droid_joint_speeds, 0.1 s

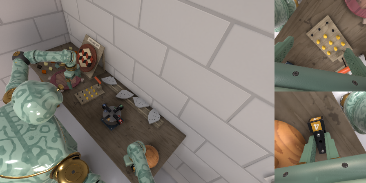R joints 94 76 -104 132 101 -90 20, 358 -314 30, 0 0 -100, -91 41 0, 20. L joints 106 71 -83 123 141 -124 36, 411 321 193, -1 1 -100, 86 51 0, 110. Torso joints 259. Base. Camera 104 -454 992, 53 40 -75, 69 -72 10

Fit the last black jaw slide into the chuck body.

[0.22, 0.03, 0.12, 0.13, 0.38, -0.29, 0.23, 1.00, 0.00, 0.01, 0.00, 0.01, 0.00, 0.00, 0.00, 0.00, 0.000, 0.000, 0.000, 0.00]
